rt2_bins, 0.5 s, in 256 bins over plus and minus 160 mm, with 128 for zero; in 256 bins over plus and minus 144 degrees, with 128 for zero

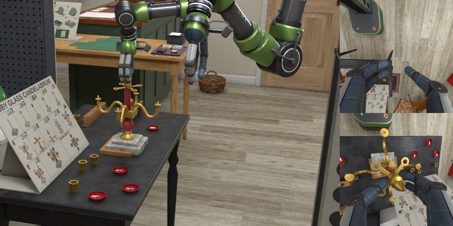R 667 -14 1015, -4 30 -95, 0 96 30, 34, tips 0 -26 146, 12 25 146, -12 25 147. L 343 524 1186, 1 -3 -100, 9 100 -3, 34, tips 0 26 146, 12 -25 146, -12 -25 147. Base. Camera 170 1724 1491, 18 -93 -32, -98 -20 3

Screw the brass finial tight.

0 131 130 128 130 128 182 186 128 128 128 128 128 128 128 128 128 128 128 128 128 128 128 186 128 128 128 128 128 128 128 128 128 128 128 128
